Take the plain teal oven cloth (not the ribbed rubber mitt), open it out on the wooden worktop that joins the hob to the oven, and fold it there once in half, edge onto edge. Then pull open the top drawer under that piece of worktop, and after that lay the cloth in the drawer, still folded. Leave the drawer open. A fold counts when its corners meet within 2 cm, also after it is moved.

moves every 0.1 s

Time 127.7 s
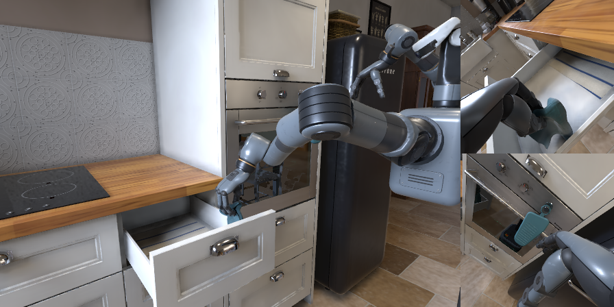C511 R634494519501600501439500579096t517487622i529606623m506607625r482607621e724481534 L495585451507599509589489545006t517469624i524446625m506446626r487452621e543504377

L476525488500499500500t500489497i499507498m500505498
L474523487t501488497
L475524487500500502500t501486496i499508497
L476524489500500503500t501485496i499509497m500506498
L476525488t501483495i499510496m500506497
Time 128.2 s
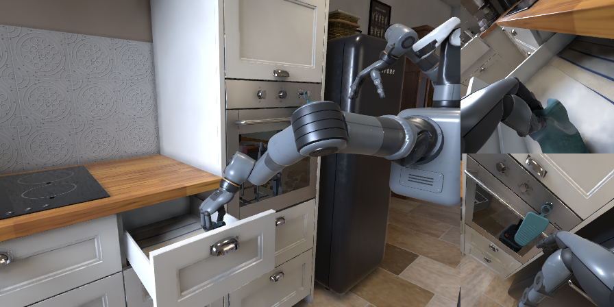C511 R634494519500600501439500579096t517487622i529606623m506607625r482607621e724481534 L481598444506599508589491545006t517469624i524447625m506447626r487452621e541512377

L476523489499500502500t501482495
L477522489m500507497
L478521489500500502500
L478519489e497511504
L479517489500499502500i499511496
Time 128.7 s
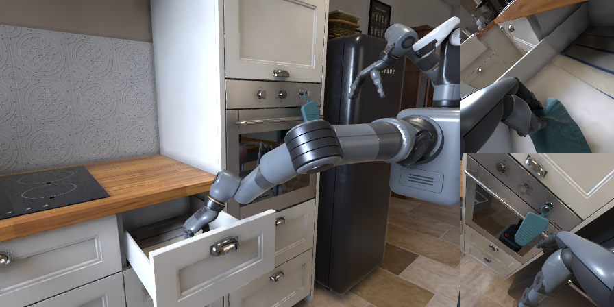C511 R634494519500600501439500579096t517487622i529606623m506607625r482607621e724481534 L469609438503600507589494545005t517468624i524447625m506447626r487452621e539521379

L480514490
L481513490499500501500
L482511491499500502500t501486496i499509497m500506497
L484510492t500490498i499507498m500505498
L490506495
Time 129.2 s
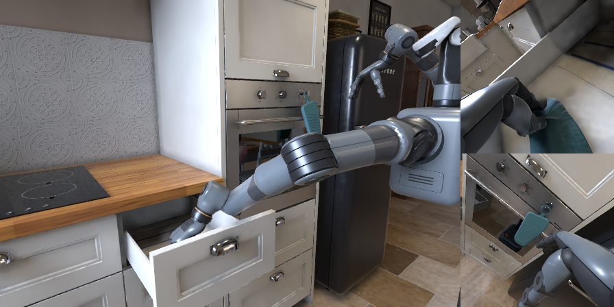C511 R634494519501600501439500579096t517487622i529606623m506607625r482607621e724481534 L460616433501600506589496546006t517469625i524447626m506447626r487452621e538527381

hold
L500499500t501488497
Lm500506497
Li499507498
hold
L499500500t500490498i500504499m500502498r500497500
L498500499t500501499i501491501m500490500r499489501
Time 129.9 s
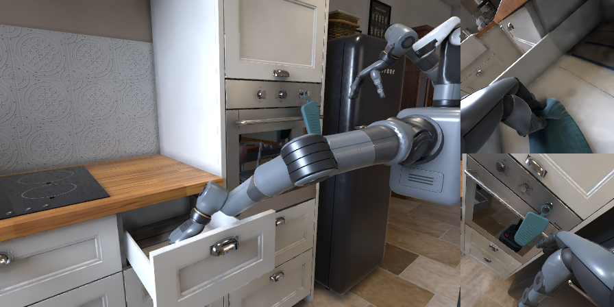C511 R634494519501600501439500579096t517487622i529606623m506607625r482607621e724481534 L459616433501600506589496546006t517469625i524447626m506447626r487452621e538528381

L497499499t500513499i502479500m500479499r498473501
L497499499t500517499i502478500m500477499r497471500
L497499499t500516499i502478497m500483498
L497500498t500509499i501487498m500490499
L497500498t500503500
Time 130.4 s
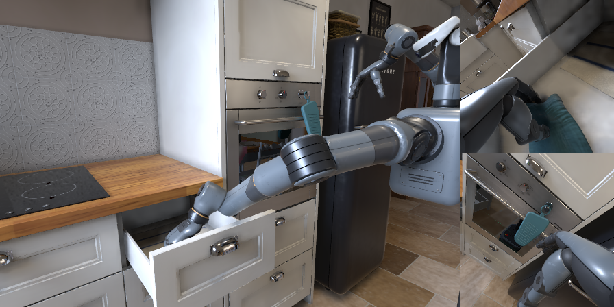C511 R634494519501600501439500579096t517487622i529606623m506607625r482607621e724481534 L457615432501600506589496546048t517486623i526422625m506422624r485421621e538528382

L497499499
L497499499
L497499498
L497500498
L497499499
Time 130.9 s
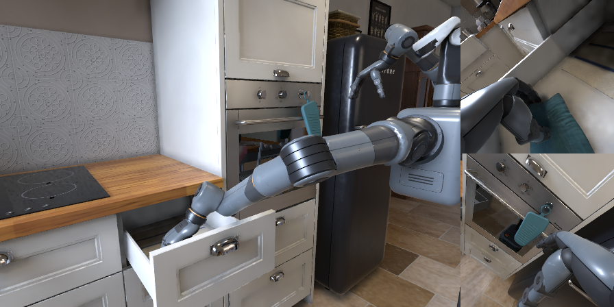C511 R634494519501600501439500579096t517487622i529606623m506607625r482607621e724481534 L456615431501600506589496546051t517487624i527420625m506420625r484420621e538529382

L497498499
L497497499
L498494498
L498490499
L500483500
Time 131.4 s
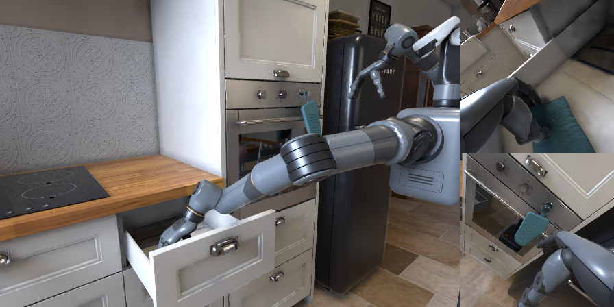C511 R634494519501600501439500579096t517487622i529606623m506607625r482607621e724481534 L454613430501600506589496546051t517487624i527420625m506420625r484420621e538527382

L503474502
L507465503
L510458504
L511456505
L511455506
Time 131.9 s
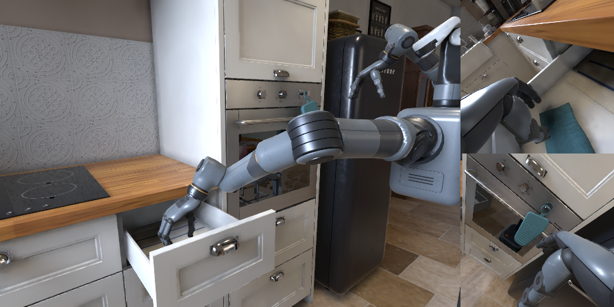C511 R634494519501600501439500579096t517487622i529606623m506607625r482607621e724481534 L458594432500600506589497546051t517487624i527420625m506420625r484420621e540515378

L508465505
L504484502
hold
hold
hold
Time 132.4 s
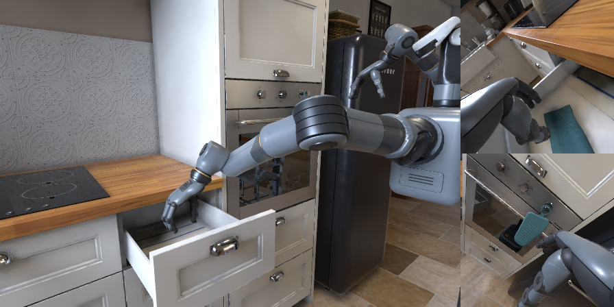C511 R634494519501600501439500579096t517487622i529606623m506607625r482607621e724481534 L460585434501600507589496546051t517487624i527420625m506420625r484420621e541509377

L500499499499501500500
L501496500
L507483503500500500500
L512468506
L516459508
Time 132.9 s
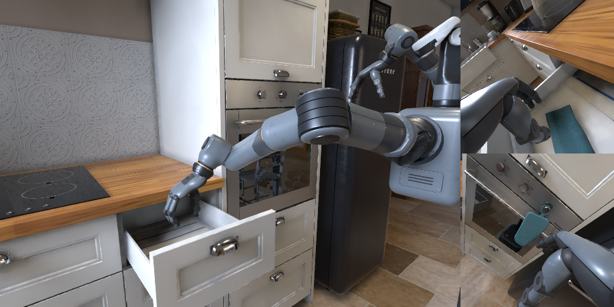C511 R634494519501600501439500579096t517487622i529606623m506607625r482607621e724481534 L463578435501600506589496546051t517487624i527420625m506420625r484420621e543505377

L517457508
L516459508
L514463507
L509477504
L503492501
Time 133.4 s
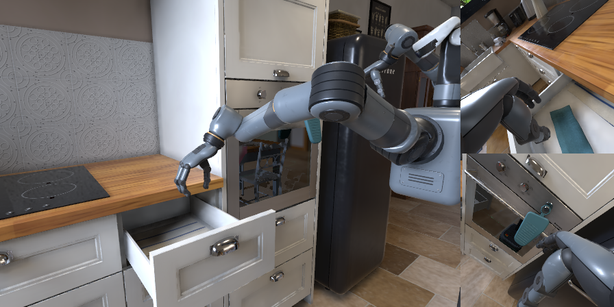C511 R634494519501600501439500579096t517487622i529606623m506607625r482607621e724481534 L470559438500600506589497546051t517487624i527420625m506420625r484420621e548495375

L500499501
hold
hold
hold
hold
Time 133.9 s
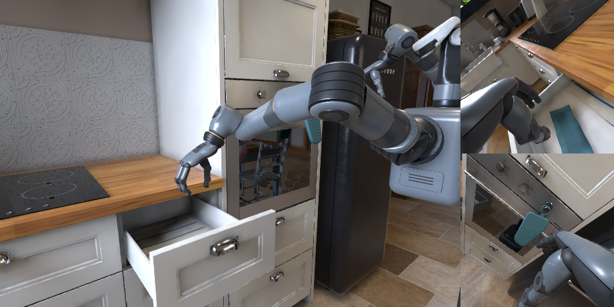C511 R634494519501600501439500579096t517487622i529606623m506607625r482607621e724481534 L470559439501600507589496546051t517487624i527420625m506420625r484420621e548495375

hold
hold
hold
hold
hold
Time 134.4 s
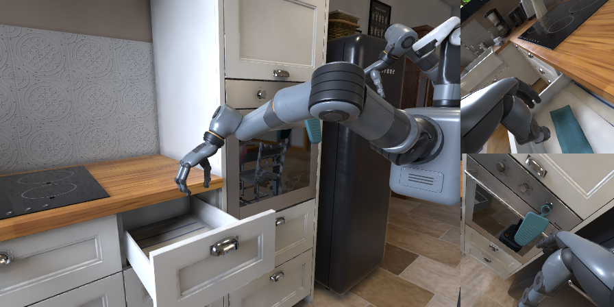C511 R634494519501600501439500579096t517487622i529606623m506607625r482607621e724481534 L470559439501600507589496546051t517487624i527420625m506420625r484420621e548495375

done
